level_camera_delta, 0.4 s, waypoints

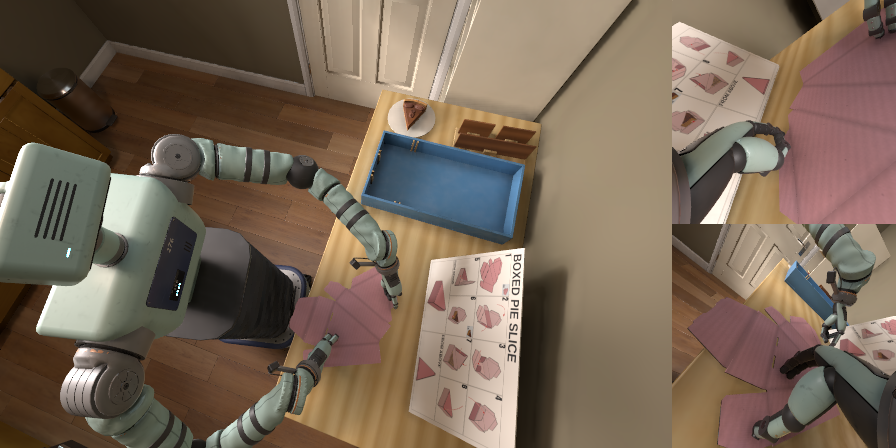R -97 957 -32, 1 100 2, 62 -2 78, 65, tips 12 -2 104, 18 74 105, 4 77 106. L 96 962 135, -2 100 3, -49 -4 87, 0, tips 27 -66 79, 24 -93 102, 4 -34 54. Base. Camera 971, -6 94 34, 100 6 0

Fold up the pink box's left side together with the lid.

R507502495500473501492t501507500i500500500m500497500 L471500543499503500500t500500501i500501500m500500501 B500500500
